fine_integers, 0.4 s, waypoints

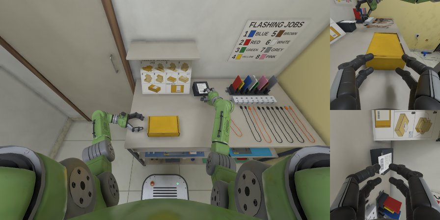R 687 -310 143, 85 6 -52, 52 2 85, 18, tips 18 -17 147, 18 17 147, -18 17 146, -18 -16 147. L 474 162 86, 2 -94 -35, -100 -2 0, 63, tips 18 45 147, 18 -34 147, -18 -36 147, -18 34 147. Base. Head 0 56. Camera 104 0 795, 56 0 -83, 0 -100 0
68738,-30959,14333,15729,16520,9445,1782,1839,-1724,14655,1842,1658,14678,-1842,1679,14647,-1842,-1650,14679,47416,16154,8570,14810,-14536,10319,6284,1813,4532,14696,1842,-3353,14681,-1842,-3561,14701,-1842,3440,14686,0,0,0,4,9777

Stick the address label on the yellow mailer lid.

69527,-32246,14426,15265,16003,9612,1780,1839,-1733,14651,1842,1673,14662,-1842,1668,14633,-1842,-1685,14658,47398,16209,8566,14817,-14550,10332,3866,1814,2711,14697,1842,-2616,14685,-1842,-2592,14706,-1842,2584,14691,-12,41,3,8,9777
